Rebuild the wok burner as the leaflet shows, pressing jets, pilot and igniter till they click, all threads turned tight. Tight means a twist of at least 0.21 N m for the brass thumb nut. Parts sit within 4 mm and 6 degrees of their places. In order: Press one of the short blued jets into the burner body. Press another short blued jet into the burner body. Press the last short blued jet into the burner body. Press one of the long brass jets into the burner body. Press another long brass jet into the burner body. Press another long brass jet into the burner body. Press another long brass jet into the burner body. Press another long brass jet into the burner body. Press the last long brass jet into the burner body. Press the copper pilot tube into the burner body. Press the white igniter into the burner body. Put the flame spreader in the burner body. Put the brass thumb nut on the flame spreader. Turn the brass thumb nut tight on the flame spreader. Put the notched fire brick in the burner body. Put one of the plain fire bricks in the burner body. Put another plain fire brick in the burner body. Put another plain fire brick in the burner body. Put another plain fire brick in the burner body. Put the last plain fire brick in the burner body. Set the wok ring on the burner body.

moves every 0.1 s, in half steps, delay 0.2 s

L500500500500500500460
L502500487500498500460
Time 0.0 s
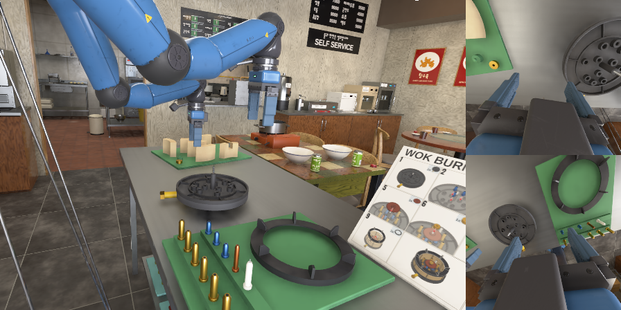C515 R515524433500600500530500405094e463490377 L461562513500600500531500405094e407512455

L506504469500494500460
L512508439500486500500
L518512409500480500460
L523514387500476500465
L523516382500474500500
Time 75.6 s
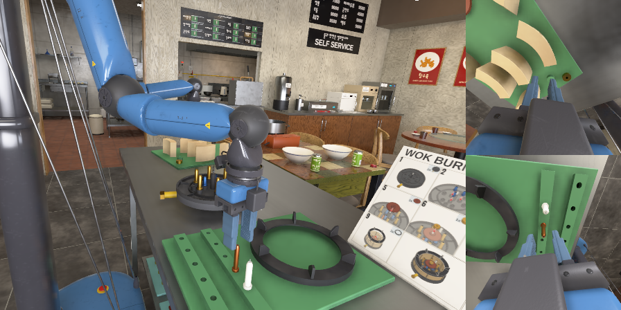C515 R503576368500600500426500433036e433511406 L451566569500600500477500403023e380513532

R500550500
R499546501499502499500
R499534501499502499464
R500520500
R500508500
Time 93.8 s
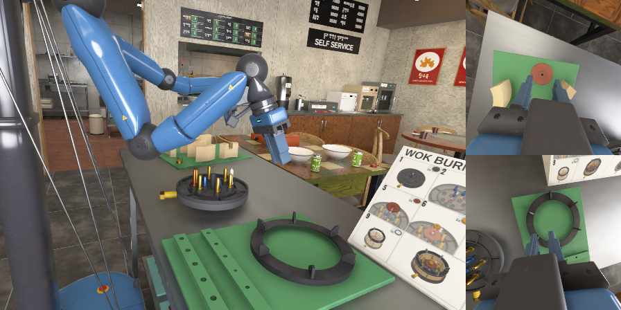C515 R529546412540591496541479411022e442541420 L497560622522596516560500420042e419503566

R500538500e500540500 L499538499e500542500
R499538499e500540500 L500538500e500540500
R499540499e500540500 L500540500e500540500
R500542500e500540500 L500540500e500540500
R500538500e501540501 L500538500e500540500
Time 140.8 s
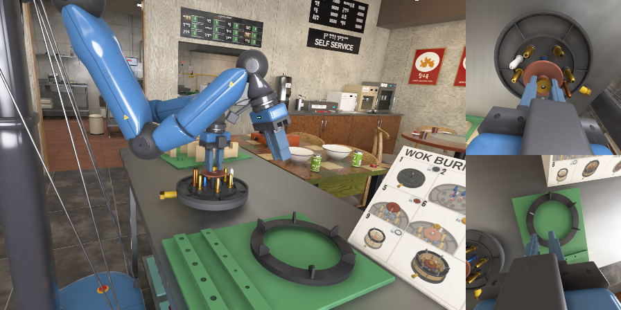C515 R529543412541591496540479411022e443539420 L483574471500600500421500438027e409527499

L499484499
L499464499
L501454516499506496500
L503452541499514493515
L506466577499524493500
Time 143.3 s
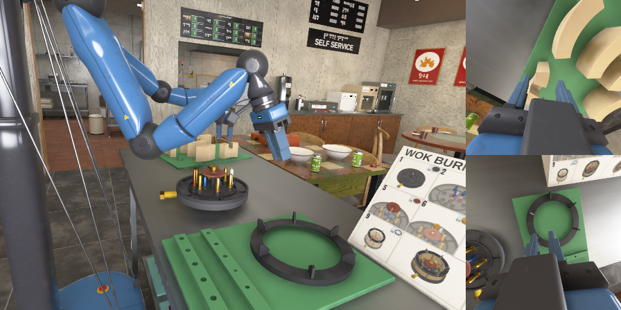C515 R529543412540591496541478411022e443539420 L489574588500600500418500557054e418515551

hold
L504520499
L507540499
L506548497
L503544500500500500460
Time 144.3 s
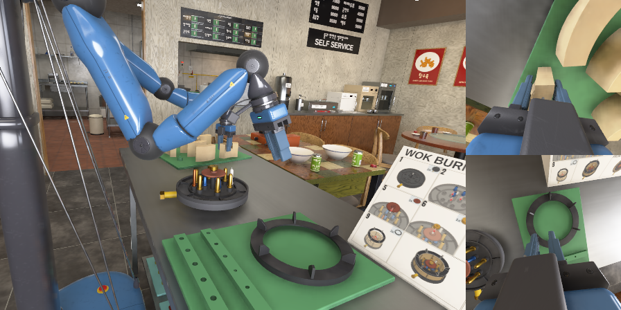C515 R529543412540591496540479411022e443539420 L490586587500600500418500558036e420512552

hold
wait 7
L500496500
hold
hold
R499494499 L500494500
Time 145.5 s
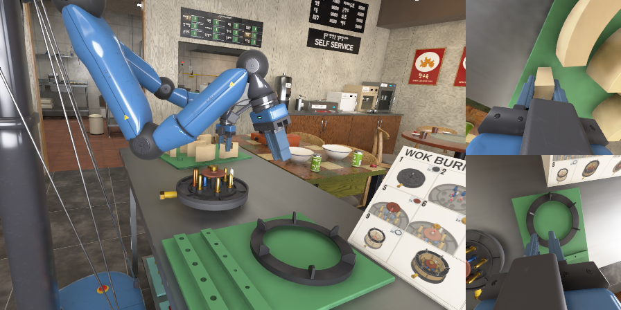C515 R529543412540591496540478411022e443539419 L490586587499600500418500558035e420512552

R499484499e500484500 L500482500e496490498
R500468500e500468500 L500464500e496474498
R499454499e503458500 L500450500e496466498
R497452500e503458500 L499446499501500499500e494468497
R499454499e503458500 L499450499e496466498
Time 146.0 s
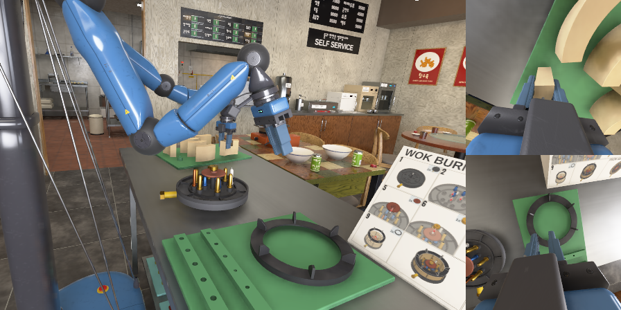C515 R529537412540591496541478411022e444534419 L490580588499600500418500558035e420507552

R499456499e500458500 L499456499e499462499
R499458499e500458500 L500456500e500460500
R500460500e500460500 L500456500e500460500
R500460500e500460500 L500458500e499460501
R499468499e494462500 L500466500e500458500
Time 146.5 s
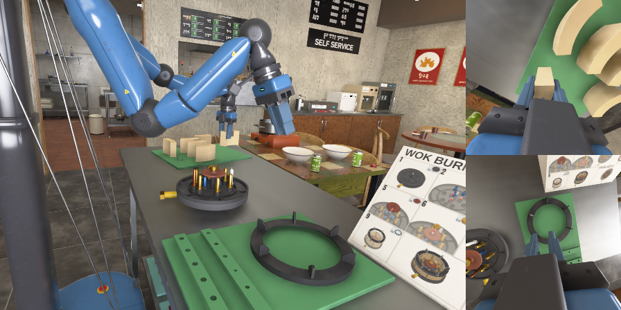C515 R529526412540591496540478411022e444524419 L490569587500600500418500558035e419498552

R497482500e492474500 L500480500e501468501
hold
R499500499
L500496500
hold
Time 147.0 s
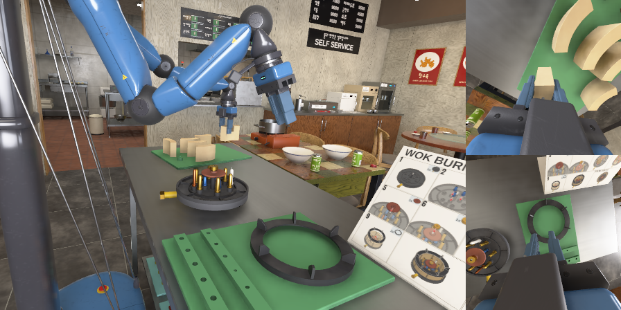C515 R529521412540591496541479411022e443517420 L490564587500600500418500558035e420489552

hold
L495494486501496499500
L488494467501490499500
L476494434500480500500
L467492404499470499500
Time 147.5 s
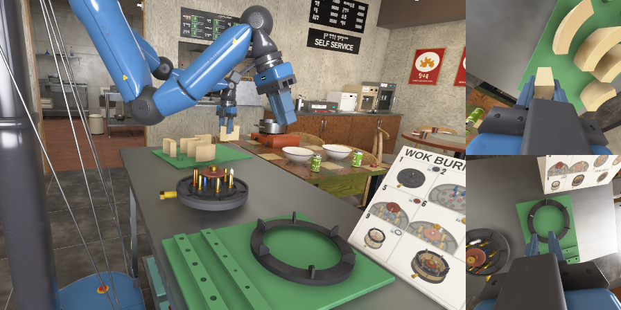C515 R529521412540591496541478411022e443517419 L489563585500600500417500556035e419491551

L461494386500466500500
L458492380500464500500
L459492379500462500500
L459494379500462500500
L461494380500462500500
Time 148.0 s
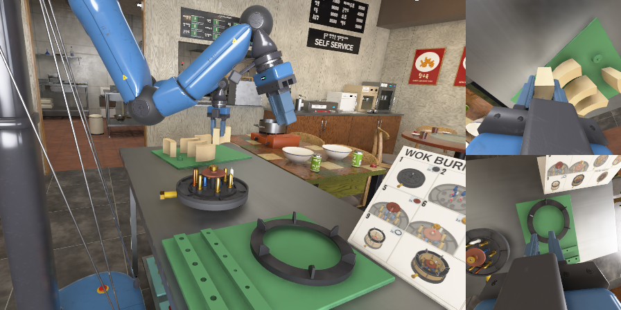C515 R529521412540591496540479411022e443517419 L480562558501600501404500529035e405509536

L461494380497462500500
L459494379497462500500
L459494379500462500500
L459492379500464500500
L459492379500464500500
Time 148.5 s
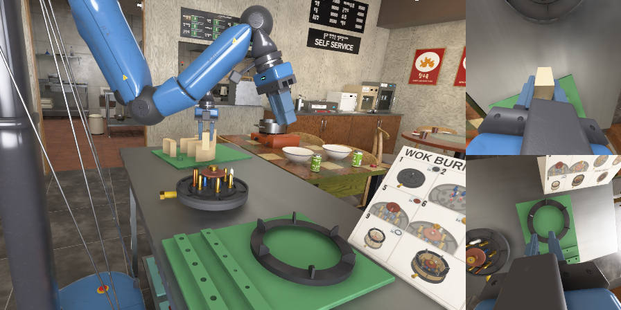C515 R529521412540591496540478411022e443517419 L468561522501600500401501490035e390519520

L459494379500462500500
L459494379499462501500
L461494383499464501500
L462494387500464500500
L469494406500470500500
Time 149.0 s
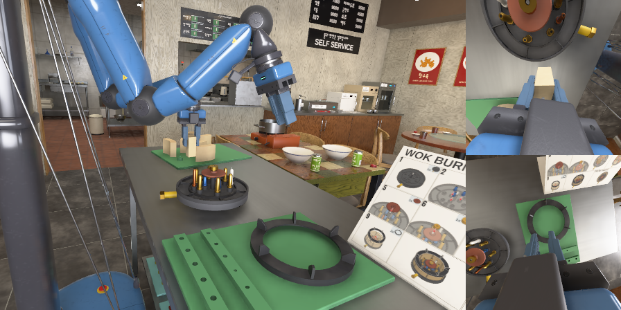C515 R529521412540591496540478411022e443517419 L459559492500600500409501459035e384521512

L478494433500480500500
L488496464500490500500
L497498489
L501498499
hold
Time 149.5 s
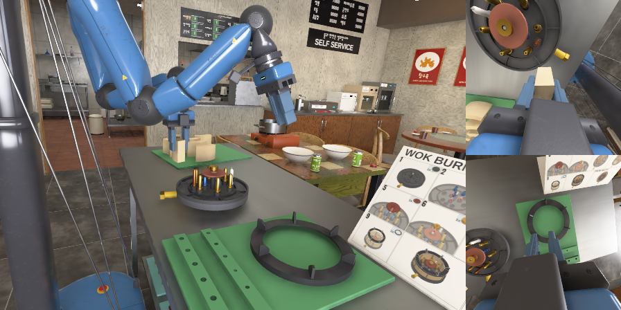C515 R529520412540591496540479411022e443517419 L453559473501600500419501442035e382521506

hold
B500495500
B500485500
B499473501
L503498492501500501500 B499465501
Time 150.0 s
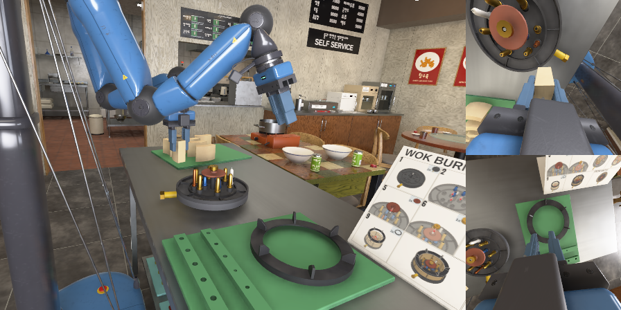C515 R530520411541591496540478411022e443517419 L453558473501600500419501442035e383521505

B499463500
B500468500
B500478501
B500491501
hold
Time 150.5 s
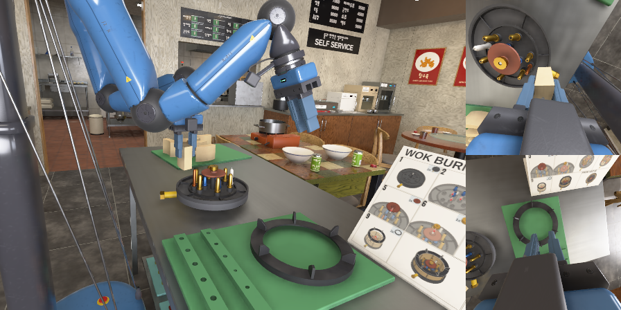C515 R538521393540592497541479411022e451517404 L462559455500600501419501442035e390521490

hold
hold
hold
hold
hold
